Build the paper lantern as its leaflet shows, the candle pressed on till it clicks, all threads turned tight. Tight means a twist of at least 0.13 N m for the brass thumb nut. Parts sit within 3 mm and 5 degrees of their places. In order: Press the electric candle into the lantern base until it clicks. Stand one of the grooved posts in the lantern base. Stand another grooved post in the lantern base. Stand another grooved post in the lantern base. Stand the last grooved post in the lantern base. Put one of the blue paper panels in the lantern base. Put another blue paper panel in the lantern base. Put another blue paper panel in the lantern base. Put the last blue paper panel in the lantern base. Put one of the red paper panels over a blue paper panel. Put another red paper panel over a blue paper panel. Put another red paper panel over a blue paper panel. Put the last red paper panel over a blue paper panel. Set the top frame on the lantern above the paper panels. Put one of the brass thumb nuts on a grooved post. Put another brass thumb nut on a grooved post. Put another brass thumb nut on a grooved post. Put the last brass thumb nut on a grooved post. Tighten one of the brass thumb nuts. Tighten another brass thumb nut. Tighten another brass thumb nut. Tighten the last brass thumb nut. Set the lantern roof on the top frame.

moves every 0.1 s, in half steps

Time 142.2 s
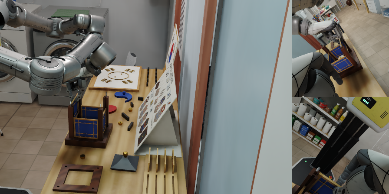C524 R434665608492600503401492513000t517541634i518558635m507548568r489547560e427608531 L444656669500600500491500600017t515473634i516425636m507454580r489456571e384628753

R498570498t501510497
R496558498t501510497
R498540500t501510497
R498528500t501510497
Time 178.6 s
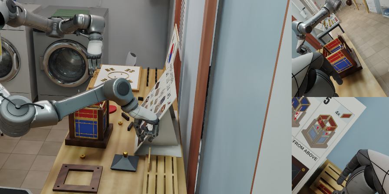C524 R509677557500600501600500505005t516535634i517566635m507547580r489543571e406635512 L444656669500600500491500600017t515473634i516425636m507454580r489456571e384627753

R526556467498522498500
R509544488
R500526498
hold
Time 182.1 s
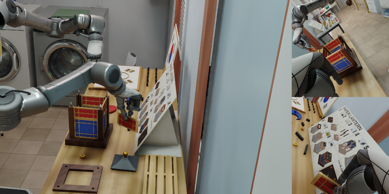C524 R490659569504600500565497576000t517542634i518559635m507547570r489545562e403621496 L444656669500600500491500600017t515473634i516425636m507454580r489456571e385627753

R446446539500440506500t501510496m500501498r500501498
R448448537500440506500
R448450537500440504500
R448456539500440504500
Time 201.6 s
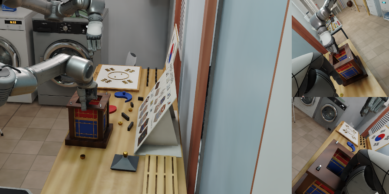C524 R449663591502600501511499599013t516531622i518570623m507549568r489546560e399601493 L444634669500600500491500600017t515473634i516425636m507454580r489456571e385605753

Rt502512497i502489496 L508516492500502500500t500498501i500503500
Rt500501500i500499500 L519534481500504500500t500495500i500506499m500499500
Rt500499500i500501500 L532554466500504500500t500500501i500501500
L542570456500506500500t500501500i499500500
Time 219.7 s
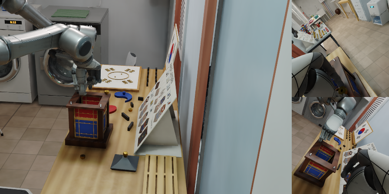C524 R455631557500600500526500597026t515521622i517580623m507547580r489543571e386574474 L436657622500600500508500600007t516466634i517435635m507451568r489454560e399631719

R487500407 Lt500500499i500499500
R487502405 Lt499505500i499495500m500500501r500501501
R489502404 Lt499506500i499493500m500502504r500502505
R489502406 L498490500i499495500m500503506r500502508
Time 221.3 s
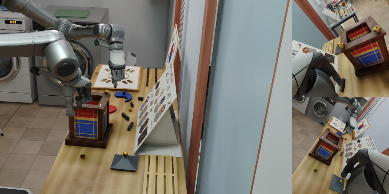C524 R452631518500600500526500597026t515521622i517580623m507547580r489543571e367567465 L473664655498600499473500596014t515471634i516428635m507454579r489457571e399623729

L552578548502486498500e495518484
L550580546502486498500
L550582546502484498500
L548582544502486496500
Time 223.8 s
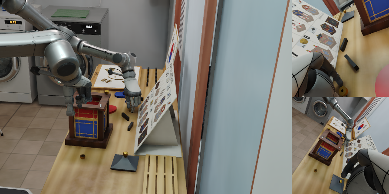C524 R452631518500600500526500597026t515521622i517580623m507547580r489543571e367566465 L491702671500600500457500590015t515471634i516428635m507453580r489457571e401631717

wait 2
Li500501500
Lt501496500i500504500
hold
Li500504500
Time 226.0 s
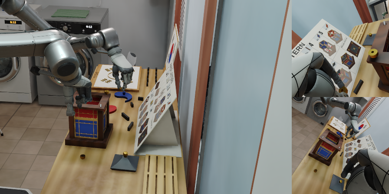C524 R452631518500600500526500597026t515521622i517580623m507547580r489543571e367567465 L480660640500600500425500566003t516464633i517437635m507453570r489455562e398636712

L470442419500472500500t505462481m500499498r500498499
L466454414500468502500t505462481
L465470408500466502500t505462481
L463486404502464500500t505462481
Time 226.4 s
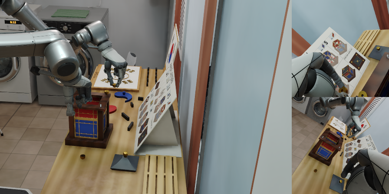C524 R452631518500600500526500597026t515521622i517580623m507547580r489543571e367567465 L474650621500600499411500546003t516464633i517437635m507452568r489453561e403640695

L463494400502464500500t505462481
L461500400502464500500t505462481e518494409
L461502402502466500500t505462481e537472432
L466506412500468500500t505462481e543464442
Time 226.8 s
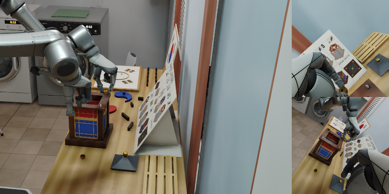C524 R452631518500600500526500597026t515521622i517580623m507547580r489543571e367566465 L466649599500600500402500520003t516464633i517437635m507452568r489453560e407639675

L477516441500478500500t505462481e534470464
L489524471500488500500t505462481e520480491
L494518492t505462481e510490502
Lt505462481
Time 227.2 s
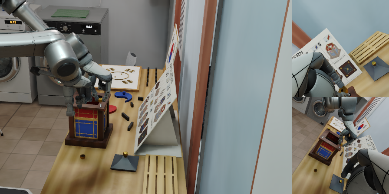C524 R452631518500600500526500597026t515521622i517580623m507547580r489543571e367566465 L463653590500600501400500508003t516464633i517437635m507452568r489453560e412634671

L498502502t505462481
Lt505462481
Lt505462481
L498508502t505462481e504496506
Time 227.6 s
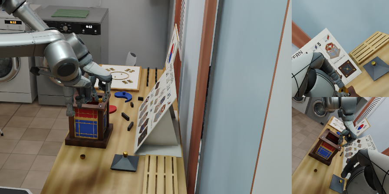C524 R452631518500600500526500597026t515521622i517580623m507547580r489543571e367567465 L463653590500600500400500508003t516464633i517437635m507452568r489453560e412634671

L500516502t505462481e508492510
L500518502t505462481e509490512
L498514502t505462481e508492510
L498512502t505462481e504496506
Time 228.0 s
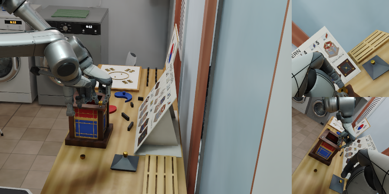C524 R452631518500600500526500597026t515521622i517580623m507547580r489543571e367566465 L463656589500600501400500508003t516464633i517437635m507452568r489453560e414632673

L498512502t505462481
Lt505462481
Lt505462481
R498502502 Lt505462481
Lt505462481
L498500502t505462481
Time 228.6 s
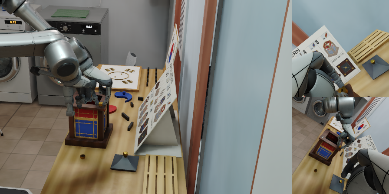C524 R452631518500600500526500597026t515521622i517580623m507547580r489543571e367567465 L463657590500600500400500508004t516464633i517437635m507452568r489453560e414633674

Lt505462481
Lt505462481
Lt505462481
Lt504467485i507532484
L498502500t501485495i502514495
L498504500t500501500i500499500
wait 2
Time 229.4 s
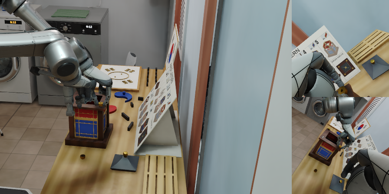C524 R452631518500600500526500597026t515521622i517580623m507547580r489543571e367566465 L463657589500600500400500508007t516466634i517435635m507452568r489453560e414633673

Lt500500499i500500499
Lt500501500i500499500
Lt499505500i499494500m500500502r500501502
L498500502t499506500i499492500m500501505r500502505
L498486502t499504500i499494500r500501506
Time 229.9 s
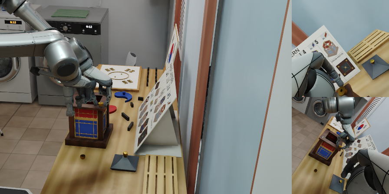C524 R452631518500600500526500597026t515521622i517580623m507547580r489543571e367567465 L463657589500600500400500508012t515469634i517432635m507452569r489454562e414633673

L496468500t500501500i500498500m499501507r500501506
L483470479t500499501m499500505r500501505e521476481
L468482450m499499504r500501504e533462468
L459516436m500500502r500501503e524468459
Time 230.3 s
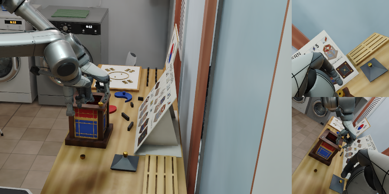C524 R452631518500600500526500597026t515521622i517580623m507547580r489543571e367566465 L460652584500600500400500508015t515471634i516427635m507453576r489456570e418628669

L459552436m500500502e498496456
L463576448m500500502e478518461
L470590459m500500502e470528469
L474598467m500500502e467530476
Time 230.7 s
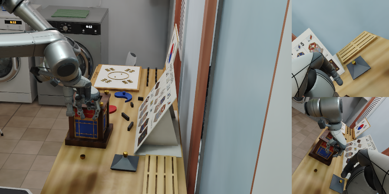C524 R452631518500600500526500597026t515521622i517580623m507547580r489543571e367566465 L453667571500600501400500508015t515471634i516427635m507453578r489457571e415630661

L479602471e465528476
L481600475e467526478
L481598477e467524476
L487580487e473520481
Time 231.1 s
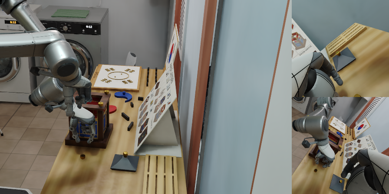C524 R452631518500600500526500597026t515521622i517580623m507547580r489543571e367566465 L449689565500600501400500508015t515471634i516427635m507453580r489457571e408635654

L494556496e482514491
L496532500e490508498
L498512502
hold
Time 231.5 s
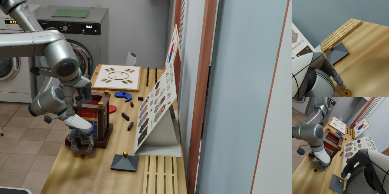C524 R452631518500600500526500597026t515521622i517580623m507547580r489543571e367566465 L448697564500600501400500508015t515471634i516427635m507453580r489457571e406637653

hold
L500512504
L500524504
L498528502
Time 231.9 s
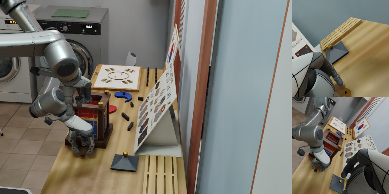C524 R452631518500600500526500597026t515521622i517580623m507547580r489543571e367566465 L448699564500600500400500509015t515471634i516427635m507453580r489457571e405638653

L498524502
L498514502
hold
L498502502
hold
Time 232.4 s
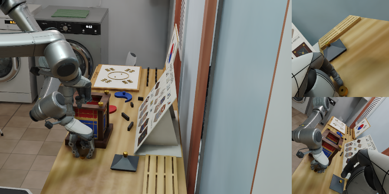C524 R452631518500600500526500597026t515521622i517580623m507547580r489543571e367566465 L448702564500600500400500508015t515471634i516427635m507453580r489457571e404638653

Lt501498500
Lt501495500i500504500
hold
Lt501495500
Lt501495500i500504500
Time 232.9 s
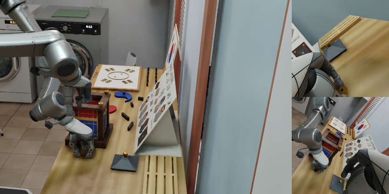C524 R452631518500600500526500597026t515521622i517580623m507547580r489543571e367567465 L448702564500600500400500508009t516467635i517431635m507453580r489457571e404638653

Lt501495500i500504500
Lt501494500i500504500
L500502502t501492497i501506498
L500500502t503476491i504521492m500500497r500500497
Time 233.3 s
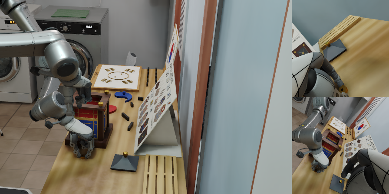C524 R452631518500600500526500597026t515521622i517580623m507547580r489543571e367567465 L448702564500600500400500508004t516463634i517433635m507453580r489457571e404638653

L500484502t505464482i507534483
L498464502498502500500t504462480i507538479m500500496r500500497
L498438502500516500500t504463481m500500497r500500497e531480525
L498414504500530500500t504464481i508539479m500500497r500500497e550468538
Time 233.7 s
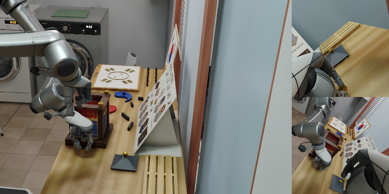C524 R452631518500600500526500597026t515521622i517580623m507547580r489543571e367567465 L448692564500600500401500517001t517460633i517434635m507453575r489457567e407637656

L498404504500540500500t504464482m500500497r500500497e556460545
L498400504500548500500t504464482m500500497r500499497e558452545
L498398502500550500500t504464482m500500497r500499497e558444543
L498398504500550500500t504464481m500500497r500499497e556436539
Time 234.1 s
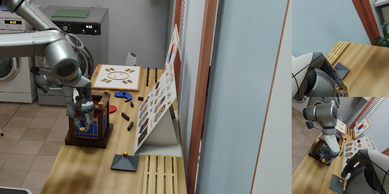C524 R452631518500600500526500597026t515521622i517580623m507547580r489543571e367567465 L448670565501600500413501550001t517460633i517434635m507453572r489456563e419627666

L494404510500552502500t504464481m500500497r500499497e554432543
L489414519500554502500t504464482m500500497e550432550
L484430533500554502500t504464482m500499498r500499499
L478446545500554502500t504464482r499498499
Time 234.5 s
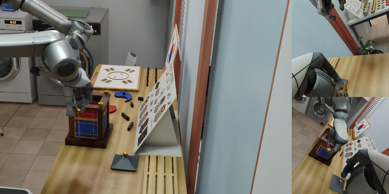C524 R452631518500600500526500597026t515521622i517580623m507547580r489543571e367567465 L445653570501600500440500580001t517460633i517434635m507452568r489454561e429613677

L473464555500556502500t504464482m500499499
L467482564500554502500t504464482
L465494570500554502500t504464482
L463500572500554502500t504464482
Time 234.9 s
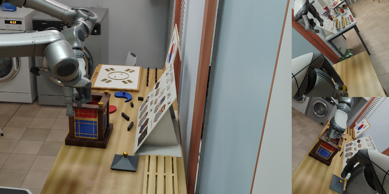C524 R452631518500600500526500597026t515521622i517580623m507547580r489543571e367567465 L438649584501600500477500597002t517460633i517434635m507451568r488453560e432603694

L467500566500554502500t504464482e507436566
L473504553500550502500t504464482e510434548
L484516533500534504500t503464482
L493526512500516504500t503464482
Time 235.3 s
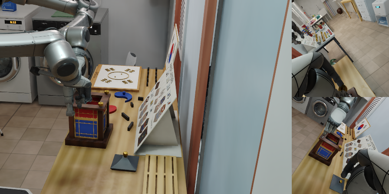C524 R452631518500600500526500597026t515521622i517580623m507547580r489543571e367567465 L433650593501600500506500600002t517460633i517434635m507451568r488453560e433592705

L498518504t503464482
L498508502t503464482
Lt503464482i508539478
Lt503464482
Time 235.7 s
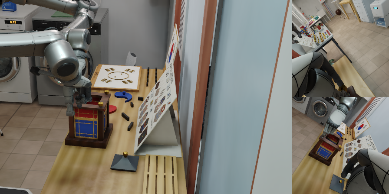C524 R452631518500600500526500597026t515521622i517580623m507547580r489543571e367567465 L433653593500600500508500600002t517460633i517434635m507451568r488453560e433592705

L498504502t503464482
L498510504t503464482
L500518506t503464482
L500518504t503464482
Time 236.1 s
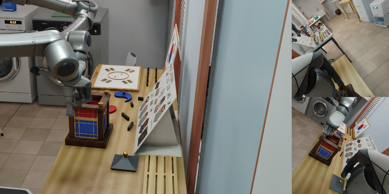C524 R452631518500600500526500597026t515521622i517580623m507547580r489543571e367567465 L434655593500600500508500600002t517461633i517434635m507451568r488453560e432593705

L498514502t503464482
L498514502t503464482
L498512502t503464482
L498508502t503464482
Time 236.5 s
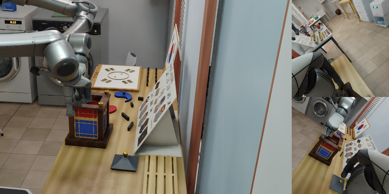C524 R452631518500600500526500597026t515521622i517580623m507547580r489543571e367567465 L434657593500600500508500600002t517461634i517434635m507451568r488453560e432595705

Lt503464482
Lt503464482
Lt503464482
Lt502472488i506530486
L498504502t501490497i502511497
L498502502500500500500t500501500i500499500
hold
Li500499500
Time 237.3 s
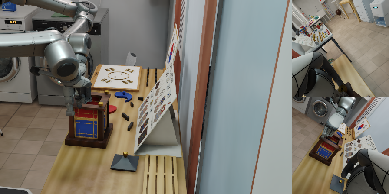C524 R452631518500600500526500597026t515521622i517580623m507547580r489543571e367567465 L434657593500600499508501600005t516463634i517432635m507451567r488453560e432595705

Lt500500499
Lt500502500i500498500
Lt499507500i500495500m500501503r500502503
L498498502t499508500i500493500m500501505r500501505
L498486502t499506500i500496500m500501506r501501506
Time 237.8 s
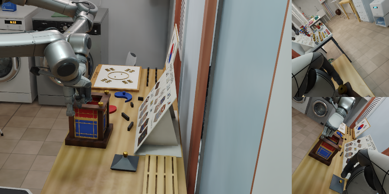C524 R452631518500600500526500597026t515521622i517580623m507547580r489543571e367567465 L434657593500600499508501600013t515469634i517427635m507452570r488454563e432595705

L498474502i499500500m500500507r501501506
L498468500m500500507r500501505
L498468500i500503500r500502504
L496480502i500502500r500501503
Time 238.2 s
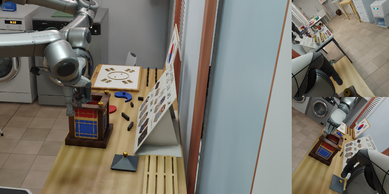C524 R452631518500600500526500597026t515521622i517580623m507547580r489543571e367567465 L434651593500600499508501600016t515471634i516427635m507453578r489456569e433591706

Lm499500502
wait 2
Lt500501501i500498501m500500501
Lt498509502i500488502m500499510
Lt496522502i503476502m499487535
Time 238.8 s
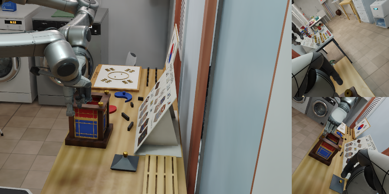C524 R452631518500600500526500597026t515521622i517580623m507547580r489543571e367567465 L433650593500600499508501600020t514474635i516423637m507453583r489456571e433591706

Lt495531500i506468500m497454551
Lt495529497i506476498m498441542
Li507484497m501455518
Lm503475502
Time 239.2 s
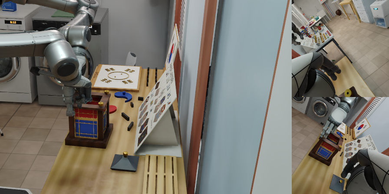C524 R452631518500600500526500597026t515521622i517580623m507547580r489543571e367567465 L433650593500600499508501600091t509505634i522392636m504404635r489456571e433591706

Lm502489499
Lm501493500
hold
Rt500500501i500501502m500500501
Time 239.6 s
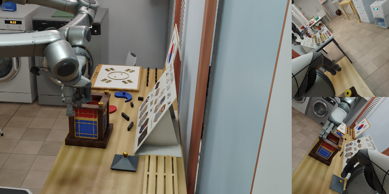C524 R452631518500600500526500597026t515521622i517580623m507547580r489543571e367567465 L433650593500600499508501600104t509510633i526387635m507387635r489456571e433591706

Rt499495506i500509508m499501512
Rt496484511i502521512m498514536
Rt495474510i506526509m499546550
Rt496476505i508521503m501560540
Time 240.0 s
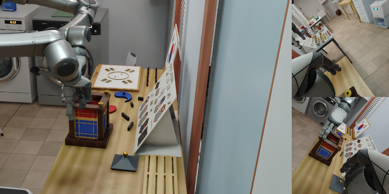C524 R452631518500600500526500597073t510501635i521606636m505574627r489543571e367567465 L433650593500600499508501600104t509510633i526387635m507387635r489456571e433591706

Rm502548518
Rt499493498i503504499m501526502
hold
hold
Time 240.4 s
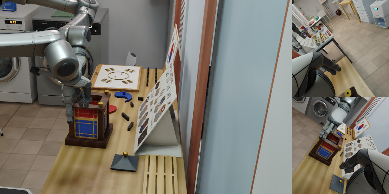C524 R452631518500600500526500597104t509490633i525610636m506612635r489543571e367567465 L433650593500600499508501600104t509510633i526387635m507387635r489456571e433591706

R485502517500492500500t501505501i501498500m500495500 L516498507500490500500t501494501i500506501m500504500
R472504535500480500500t501509501i501495500m500490500 L535496512500480500500t501490501i500509501m500507500
R455506558500464500500t502512501i500493500m500488501 L547496524500466500500t502488501i500511500m500510500
R442506577500452500500t502511500i500496498m500489500 L552496532500452500500t502489500i500510500m500511500
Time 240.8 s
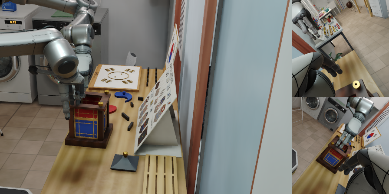C524 R446632525500600500510500599088t510499634i525603638m506603635r489543571e368568466 L440649596500600500493500600089t510500634i526397636m507394635r489456571e431592709

R434508587500448500500t502510500m500489500 L540498538500446498500t502490500i500510500m500511500
R434508587500446500500t502510500i500496499m500489500 L524500539500446498500t502490500i500510500m500511500
R436510589500444502500t502511500i500493500m500489500e547520520 L514500541500444498500t502490500i500511500m500511500
R444510589500444502500t502511500i500490500m500489500 L506500542500444498500t502490500i500511500m500511500
